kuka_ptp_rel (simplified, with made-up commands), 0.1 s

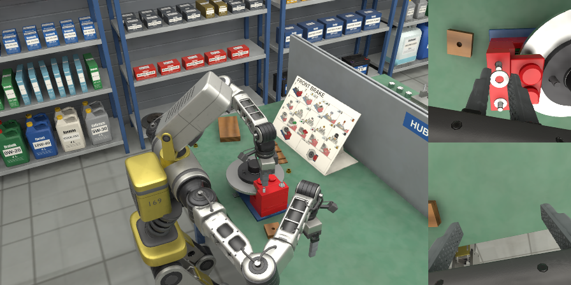R joints 93 85 -80 122 97 -101 -142, 329 -361 132, 0 -1 -100, -1 -100 1, 100. L joints 119 -3 -98 91 -61 81 74, 332 -98 181, 0 0 -100, 26 97 0, 23. Torso joints 376. Base. Camera -223 -1075 1149, 29 76 -58, 92 -39 -5

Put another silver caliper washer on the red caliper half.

L: PTP_REL {A1 -0.44, A2 -0.10, A3 -0.45, A4 0.35, A5 -0.46, A6 -0.62, A7 0.24}
L: GRIP(0.3)
